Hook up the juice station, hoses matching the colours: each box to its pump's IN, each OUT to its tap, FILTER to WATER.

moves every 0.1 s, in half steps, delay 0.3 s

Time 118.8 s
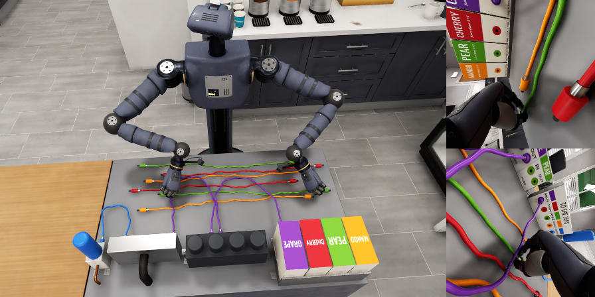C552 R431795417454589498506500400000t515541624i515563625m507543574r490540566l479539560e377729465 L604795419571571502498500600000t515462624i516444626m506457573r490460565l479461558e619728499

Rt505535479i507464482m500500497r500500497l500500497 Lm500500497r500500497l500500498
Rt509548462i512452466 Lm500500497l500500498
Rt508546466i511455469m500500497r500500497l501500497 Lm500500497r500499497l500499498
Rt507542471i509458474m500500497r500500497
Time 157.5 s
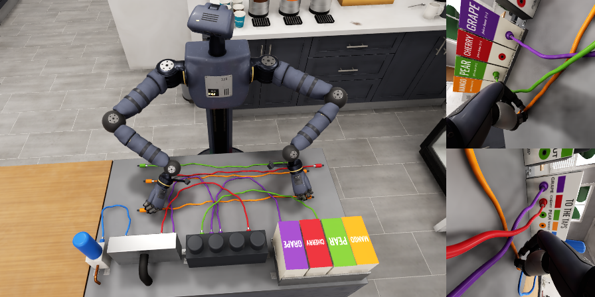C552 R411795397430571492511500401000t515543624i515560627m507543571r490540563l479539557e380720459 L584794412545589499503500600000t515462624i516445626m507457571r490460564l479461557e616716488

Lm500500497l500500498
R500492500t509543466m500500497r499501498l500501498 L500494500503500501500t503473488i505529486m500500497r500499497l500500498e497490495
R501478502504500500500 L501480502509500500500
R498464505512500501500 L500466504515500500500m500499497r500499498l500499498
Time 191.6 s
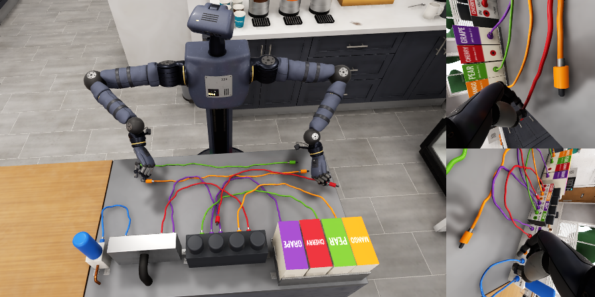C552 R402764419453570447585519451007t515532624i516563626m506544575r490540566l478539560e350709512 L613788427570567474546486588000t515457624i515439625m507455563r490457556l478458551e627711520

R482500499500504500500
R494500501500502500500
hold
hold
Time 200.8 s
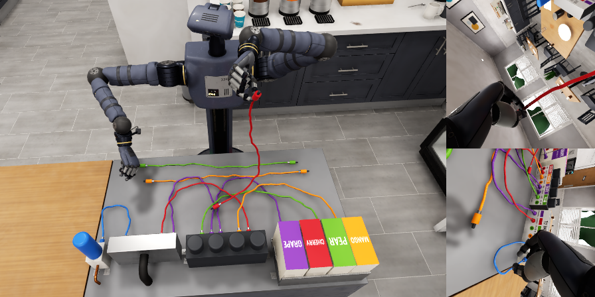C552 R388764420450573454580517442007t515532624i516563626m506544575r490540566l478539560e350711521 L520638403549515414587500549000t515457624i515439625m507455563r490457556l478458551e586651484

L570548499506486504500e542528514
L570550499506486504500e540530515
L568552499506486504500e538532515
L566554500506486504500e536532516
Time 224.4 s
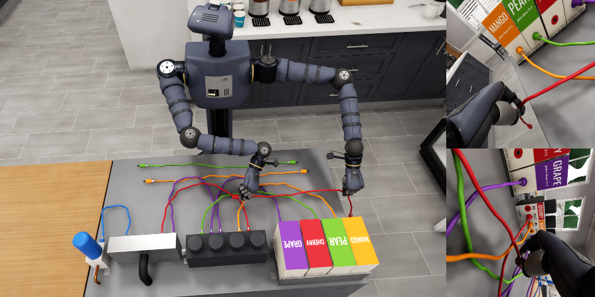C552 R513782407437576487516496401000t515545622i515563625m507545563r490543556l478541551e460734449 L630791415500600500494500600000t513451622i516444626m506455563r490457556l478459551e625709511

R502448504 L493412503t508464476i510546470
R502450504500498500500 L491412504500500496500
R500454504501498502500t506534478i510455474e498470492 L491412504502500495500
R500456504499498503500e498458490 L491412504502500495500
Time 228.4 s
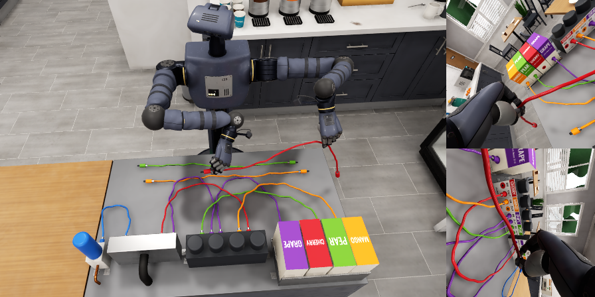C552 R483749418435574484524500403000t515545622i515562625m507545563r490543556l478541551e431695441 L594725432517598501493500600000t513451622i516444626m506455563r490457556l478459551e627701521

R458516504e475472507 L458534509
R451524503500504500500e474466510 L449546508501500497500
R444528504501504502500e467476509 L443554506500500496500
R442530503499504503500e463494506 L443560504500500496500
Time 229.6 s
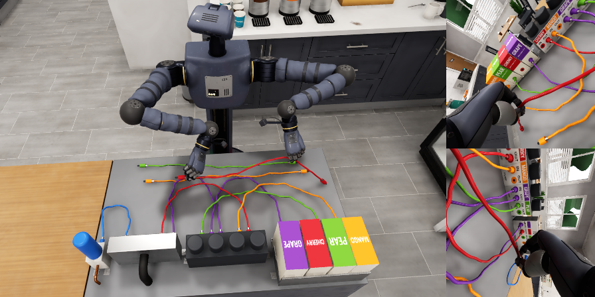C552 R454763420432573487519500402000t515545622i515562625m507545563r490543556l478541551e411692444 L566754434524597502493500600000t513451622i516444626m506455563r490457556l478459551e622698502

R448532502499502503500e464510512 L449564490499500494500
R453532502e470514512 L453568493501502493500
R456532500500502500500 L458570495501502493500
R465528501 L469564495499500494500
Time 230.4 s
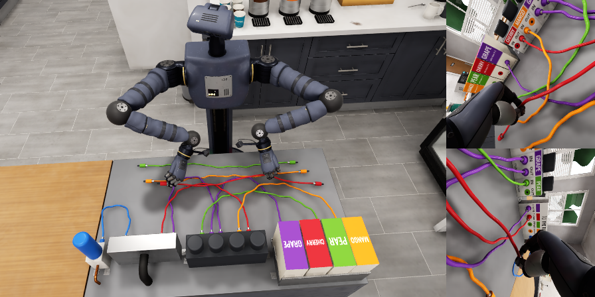C552 R433777420431571489516500401000t515545622i515562625m507545563r490543556l478541551e395697449 L546782430533595502494500600000t513451622i516444626m506455563r490457556l478459551e604704471

hold
hold
R500500500
L501500502i510545472
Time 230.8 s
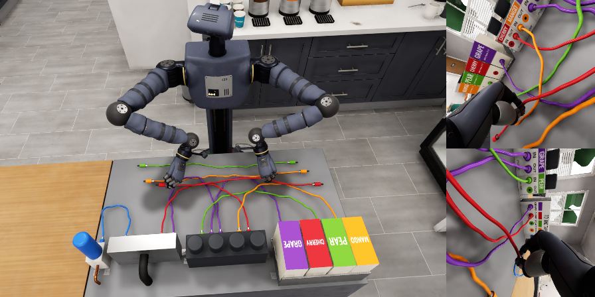C552 R432779420430571489515500401000t515545622i515562625m507545563r490543556l478541551e394699450 L545787430534594502494500600000t513451622i516444626m506455563r490457556l478459551e600708467

L500504500t506476486i507535481m500500502r500501502l500500501
L500508500t503499497i502513494m500501504r500501503l500501503
L500506500t502515502i499496499m500503508r500503508l500501505
Lt502516502i499492500m500501508r500501505l500501504
Lt502513502i499491501m500500506
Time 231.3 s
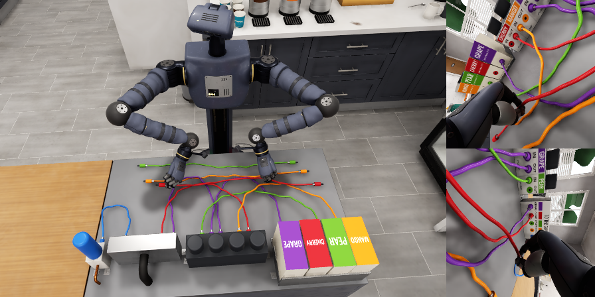C552 R431779420430571489515500401000t515545622i515562625m507545563r490543556l478541551e394699450 L545787430534594502494500600000t513451622i516444626m506455563r490457556l478459551e600708467

L500498500t500506501m500499503r500500502l500500502
L504484500499500498500t500501500i500499500m500500502
L512470501r500500502l500500502
L530464499501500493500r500500502
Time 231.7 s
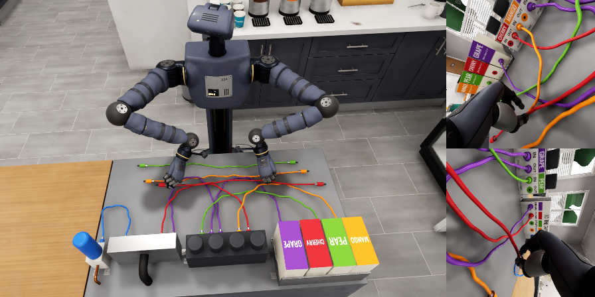C552 R431779420430571489515500401000t515545622i515562625m507545563r490543556l478541551e394699450 L545788430534594502494500600005t515468624i516439625m507457573r490459563l478460556e600708467

L555468499502502486500
L580476496502502479500l501501501e538474540
L597486495500502476500e542478547
L603494494500504476500e543496555
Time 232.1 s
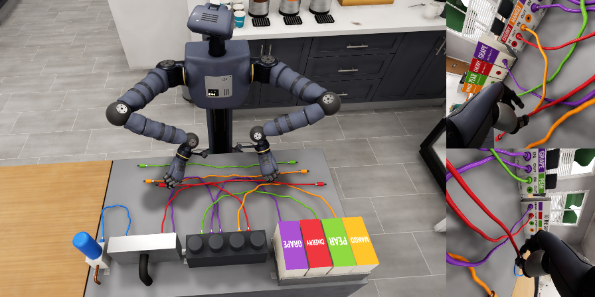C552 R431779420430571489515500401000t515545622i515562625m507545563r490543556l478541551e394699450 L548783430536593502494500600007t515469624i516438625m507457574r490459565l478460558e603706469

L604502496502504475500e546516560
L603510499501504473500e540526559
L602516497501504473500e534526555
L589520496501502478500e528526547
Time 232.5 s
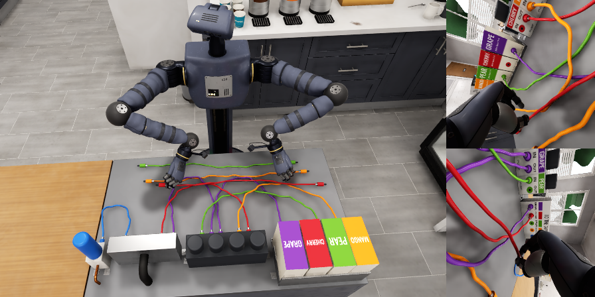C552 R431779420430571489515500401000t515545622i515562625m507545563r490543556l478541551e394699450 L568779429551586502496500600007t515469624i516438625m507457574r490459566l479461559e611702479

Re500500500 L573522497501502482500e520528539
L552522498499502487500
L534518497498502492500
L515510500
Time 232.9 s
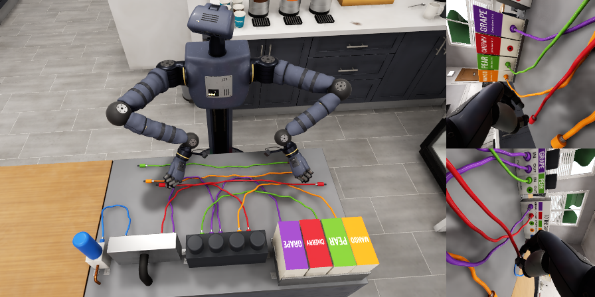C552 R432779420430571489515500401000t515545622i515562625m507545563r490543556l478541551e394699450 L590782428566576502498499600007t515469624i516438625m507457574r490459566l479461559e619707491

L504502500499500498500
hold
hold
L505512502500502500500
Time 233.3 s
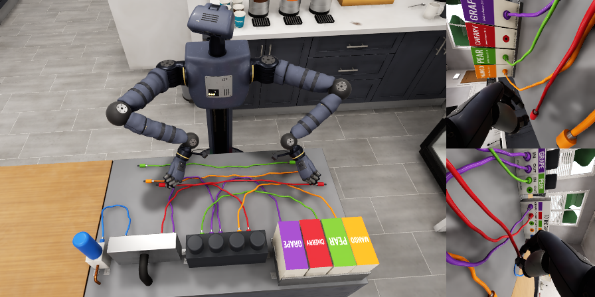C552 R432779420430571489515500401000t515545622i515562625m507545563r490543556l478541551e394699450 L598785428570571500500500600007t515469624i516438625m507457574r490459566l479461559e620710495

L512524501500504500500
L515536500500504500500
L513540500500504500500
L507532501e500522504
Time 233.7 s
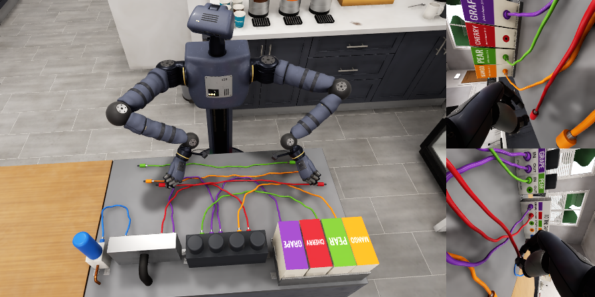C552 R431779420430571489515500401000t515545622i515562625m507545563r490543556l478541551e394699450 L598786428571571500500500600007t515469624i516438625m507457574r490459566l479461559e620711495

L504520500
hold
L500502500
hold
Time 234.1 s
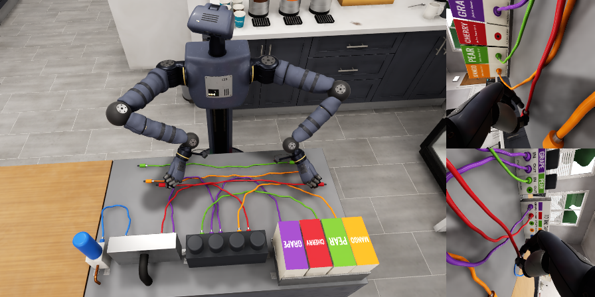C552 R432779420430571489515500401000t515545622i515562625m507545563r490543556l478541551e394699450 L601794428571571498503500600007t515469624i516438625m507457574r490459566l479461559e621714496

hold
Rt508540471i512450466 Lt499495500i500504500
Rt508542469i512448464
Lt500495500i500505500
Rt508542468 Lt500495500i500505500
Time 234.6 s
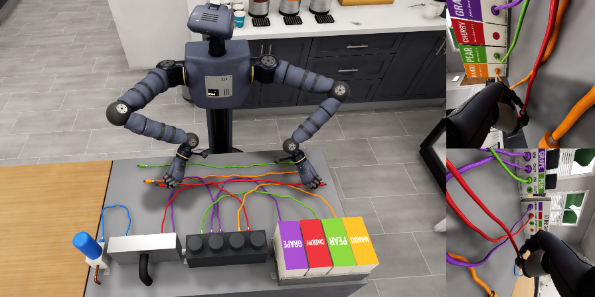C552 R431779420430571489515500401000t515545622i515562625m507545563r490543556l478541551e394699450 L601795428571571498503500600006t515469624i516438625m507457574r490459566l479461559e621715496

Lt500495500i500502500
Lt501490496i502511496m500500499
Lt504468484i506532483m500500497r500500497l500500498
Lt508453469i511547467
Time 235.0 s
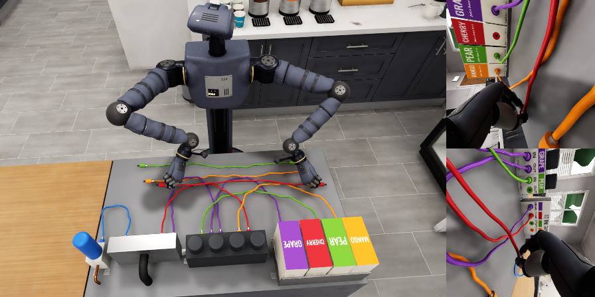C552 R431779420430571489515500401000t515546622i515563625m507545563r490543556l478541551e394699450 L601795428571571498503500600000t515464625i516442626m507457574r490459566l479461559e621715496

Lt509450465i512549462m500500497r500500497l501500497
Lm500500497r500500497
Lm500500497l501499498
Lm500500497r500500497l500500498
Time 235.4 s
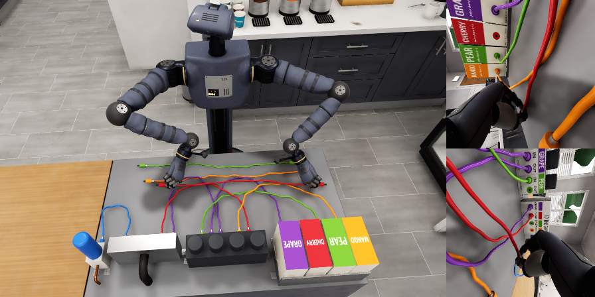C552 R432779420430571489515500401000t515546622i515563625m507545563r490543556l478541551e394699450 L601795428571571498503500600000t515461624i516443625m507457572r490459563l479461558e621715496

R500498500498500501500 L500492500502500499500m500500497l500500498
R501498502494500501500 L497476499504500498500m500500497r500500497l500500498
R501498502491498500500 L497462499506502493500
R501494502489496501500 L496456502508504483500m500500497r500499498l500499498
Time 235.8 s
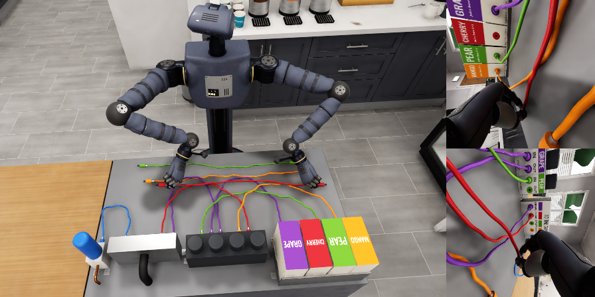C552 R431779420430571489515500401000t515546622i515563625m507545563r490543556l478541551e394699450 L601795428571571498503500600000t515459623i516441626m507456568r490459560l479460555e621715496

R503494501492496502500 L498464501508504483500
R503496501 L498482501
Lm500499499r499499499l500499499
hold
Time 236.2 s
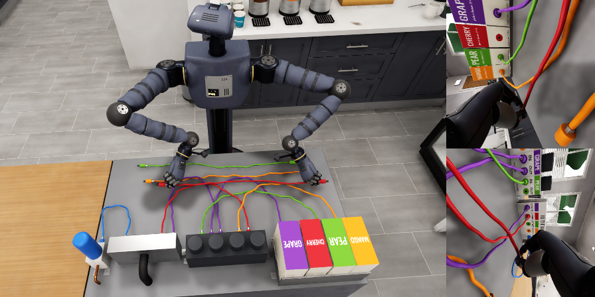C552 R432778420430569483517494402000t515546622i515563625m507545563r490543556l478541551e395699449 L601787428576565500504495600000t515458623i516441626m507456565r491459558l479460552e621713496

hold
R505492496497490503500 L498482501506508489500i513552461m500499499r500499499
R508484490494480507500t508539471i512449466 L497466503512518479500t508458470i512551464
R514480483495472509500t507538474i511451469 L496462506513524481500t507459472i511550467
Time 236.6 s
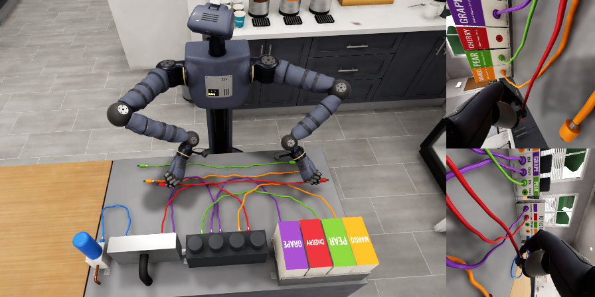C552 R432777420430569482518493402000t515546622i515563625m507545563r490543556l478541551e395699449 L601785428577564500505494600000t515457623i516440626m507455563r490458557l478459551e621712496

R518480476497466508500t507537475i511452470e477492513 L498470510515526489500t507461473i511549468
R521484473501464506500t507536476i511453472e463502519 L499476507515526493500t507462474i511548469
R517488470503464503500t506535476i510453472e459506526 L497480503512526497500t507462475i511547470
R519488465503462503500t506535477i510454473e457502526 L497484497510526498500e512490532
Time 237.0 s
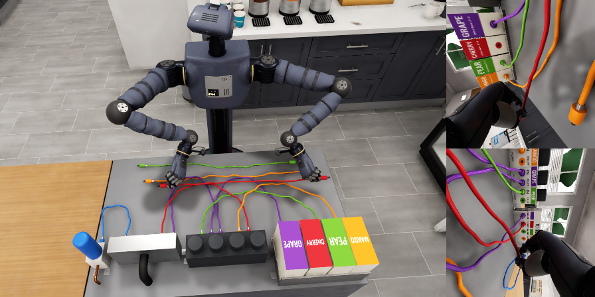C552 R434774416430565469533492406000t515545622i515563625m507545563r490543556l478541551e395697449 L601779429584555494517485597000t515456623i516439626m507455562r490457556l478458551e621711497

R523490463504462505500e463506524 L497486493509528496500t506463476i510547471e509488529
R527492463504464505500e472512520 L498486486511530495500i510546472
R530494464504464505500t506534478i510455474e477514517 L498488477511530495500
R533496463505464506500e485512511 L498488468509532496500t506463477
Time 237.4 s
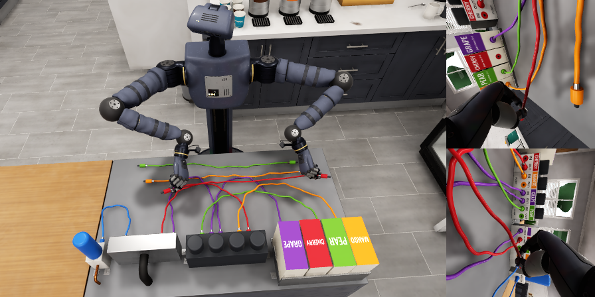C552 R439771409439563453558495419000t515545622i515563625m507545563r490543556l478541551e387697454 L600775429583553483535476591000t515457623i515439626m507455562r490457556l478458551e624709505

R536498464506464508500e495510504 L497488460509536496500
R543498465504466509500 L496490453508536494500
R547498469504468509500 L494490450506536495500
R551500472505468511500 L493494451506536495500
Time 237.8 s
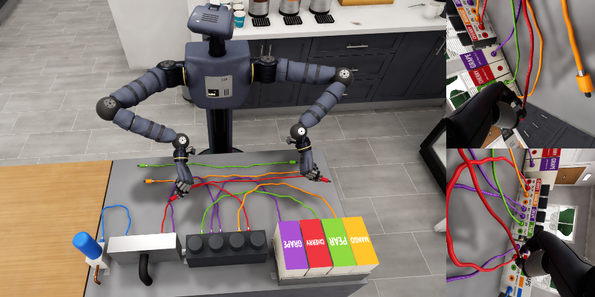C552 R446770401450563440577501436000t515545622i515563625m507545563r490543556l478541551e382699457 L600772422579552467554467578000t515457623i516439626m507455562r490457556l478458551e625707509

R551502477505470511500 L492494453504538494500
R553502480502470510500 L488498459504538494500
R554500484502470508500e537480481 L486500465503538497500
R559500488502468508500 L485500467503538497500e499498494
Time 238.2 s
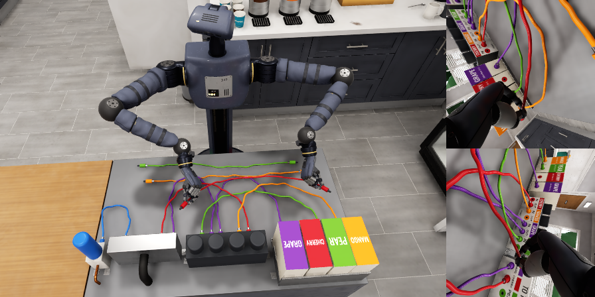C552 R457770394460561432590510457000t515545622i515563625m507545563r490543556l478541551e386698455 L598771411570551450570461559000t515457623i516439626m507455562r490457556l478458551e625705508

R562502491502468508500 L487500471501536497500
R565502492500466509500 L485504476501536497500
R565500492500466509500 L483502477501538497500e498498490
R564500495499466507500 L480502481500540500500e496500491
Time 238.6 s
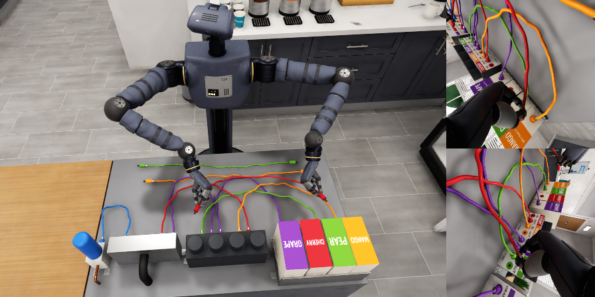C552 R470771390472560425596517478000t515545622i515563625m507545563r490543556l478541551e394694451 L594770403556550433583457537000t515457623i516439626m507455562r490457556l478458551e624704506

R566502496498466505500 L480502485500538500500e495494489
R567502498497466503500 L480498485501536502500e495502485
R567498498499466503500 L478498486503534503500
R576500498498470501500 L472500487507530506500
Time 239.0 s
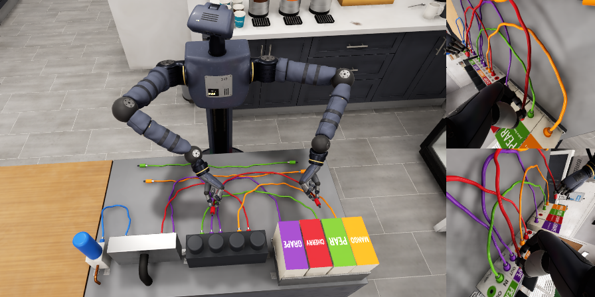C552 R484771389488558419597523503000t515545622i515563625m507545563r490543556l478541551e403690447 L590771398536550421589457513000t515457623i516439626m507455562r490457556l478458551e624704504

R586502496500476500500 L463500486512522508500
R591502493508492498500 L459498484516506510500
R587502493517510499500 L462498485516490510500
R574502494523520498500e613472505 L465500487517480512500e482478462
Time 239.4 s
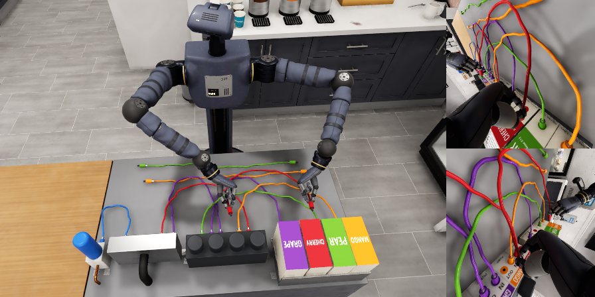C552 R501771388506557418594525524000t515545622i515563625m507545563r490543556l478541551e414689444 L584771394516553417591459491000t515457623i516439626m507455562r490457556l478458551e622705500

R561502494527522496500e609468516 L471502489515480513500e482478466
R541504494525518493500e592472519 L480502490512484512500
R527502492518514492500e570480518 L486504489510488511500
R528504489511512490500e518522496 L490506492507492510500
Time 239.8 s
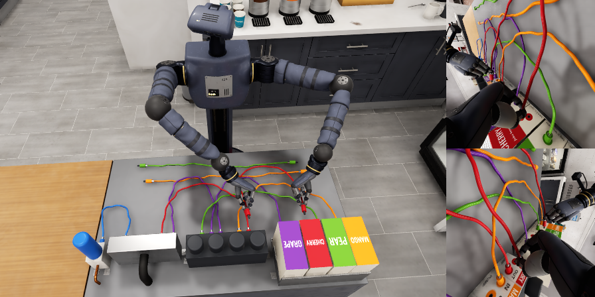C552 R518772387501567426595521521000t515545622i515563625m507545563r490543556l478541551e436685443 L576772391517564425595469494000t515457623i516439626m507455562r490457556l478458551e619703492

R526504490509510491500e456570472 L490506492506494508500
R512514488517510490500e433600465 L491514486509492514500
R506524475522510481500e451606474 L488522475512488521500
R510532469519508474500e472596487 L494530468512490525500
